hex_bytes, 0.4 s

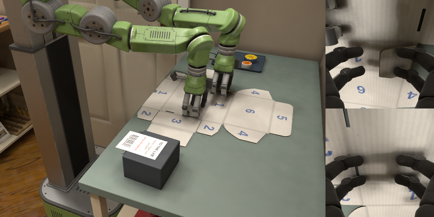R 113 596 881, 2 100 0, 37 -1 93, 47, tips 19 -31 130, 18 32 130, -18 33 131, -18 -32 130. L 214 573 971, -4 99 -10, 37 11 92, 49, tips 18 32 131, 18 -32 131, -18 -32 131, -18 32 130. Base. Camera 597, 0 55 83, 100 0 0

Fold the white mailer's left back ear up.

7FE7FC80280080080093E7F180380080080C8008008127F68008008008017B68B86E57EB8059E180080380E80080080080080080080080380E800800800
